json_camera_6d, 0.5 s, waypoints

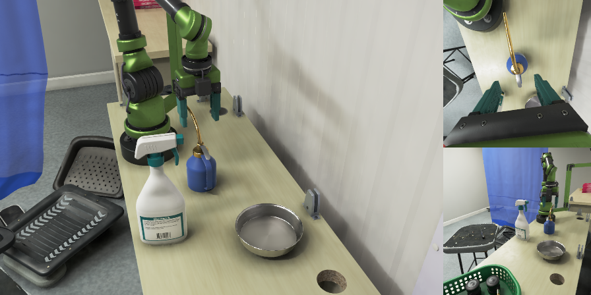R -53 -73 1022, 1 84 55, 93 -21 31, 70. Camera 1454, -1 -84 -55
{"arm": {"position": [-0.053, -0.073, 1.022], "rotation": [-0.372, -0.505, 0.779, 0.928, -0.210, 0.308], "gripper": 0.070}}

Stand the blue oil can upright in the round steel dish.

{"arm": {"position": [-0.052, -0.009, 1.061], "rotation": [-0.364, -0.507, 0.782, 0.932, -0.205, 0.300], "gripper": 0.070}}
